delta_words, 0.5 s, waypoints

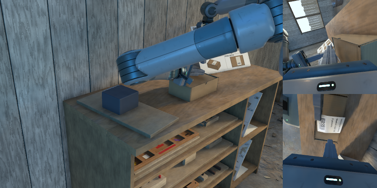R 334 437 1419, 1 100 0, -68 0 74, 0. L 305 461 1313, 72 24 65, -25 97 -8, 0. Base. Camera 583, 1 41 91, 100 -3 0

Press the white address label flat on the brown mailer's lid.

R left 47 down 39 near 43 tipaway 0 L right 4 down 28 near 7 cw 1 open 1 B500500500
